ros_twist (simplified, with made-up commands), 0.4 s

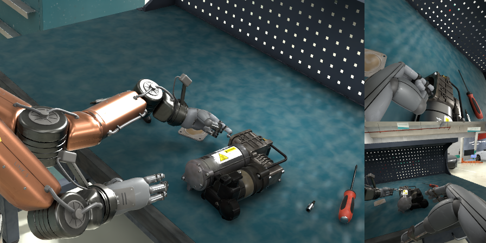R 503 -84 177, -4 86 -51, 97 15 18, 81, tips 13 -10 103, 18 89 104, 3 90 105, -11 90 102. L 681 266 83, 89 -42 -18, -30 -83 47, 0, tips 18 -37 67, 15 -40 104, 5 -37 62, -9 -34 55. Camera 592 -946 874, -1 84 -54, 99 8 9

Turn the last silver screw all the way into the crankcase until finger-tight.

right_twist: {linear: {x: 0.000, y: 0.000, z: 0.000}, angular: {x: 0.00, y: 0.00, z: 0.00}}
right_gripper: {position: 0.081}
right_thumb: {thumb_x: 0.000, thumb_y: 0.000, thumb_z: 0.000}
right_index: {index_x: 0.000, index_y: 0.000, index_z: 0.000}
right_middle: {middle_x: 0.000, middle_y: 0.000, middle_z: 0.000}
right_ring: {ring_x: 0.000, ring_y: 0.000, ring_z: 0.000}
left_twist: {linear: {x: -0.020, y: -0.017, z: -0.017}, angular: {x: 0.00, y: 0.00, z: 0.00}}
left_gripper: {position: 0.000}
left_thumb: {thumb_x: 0.000, thumb_y: 0.000, thumb_z: 0.000}
left_index: {index_x: 0.000, index_y: 0.003, index_z: -0.001}
left_middle: {middle_x: 0.000, middle_y: 0.000, middle_z: 0.000}
left_ring: {ring_x: 0.000, ring_y: 0.000, ring_z: 0.000}
